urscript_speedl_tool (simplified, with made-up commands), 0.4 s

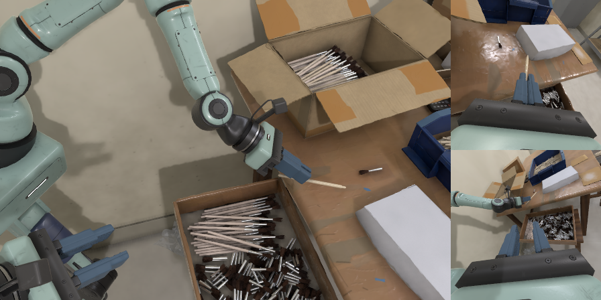R -150 520 315, 66 38 65, 54 36 -76, 30. L 157 698 592, 80 55 -21, -16 -15 -98, 5. Camera 1518, 0 73 69, 100 0 0

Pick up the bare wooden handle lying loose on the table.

right: speedl(in_tool([-0.017, 0.047, 0.093, -0.13, 0.09, 0.68]), a=5)
right: rq_move(174)
left: speedl(in_tool([-0.004, 0.121, -0.050, -0.30, -0.31, -0.33]), a=5)
left: rq_move(255)
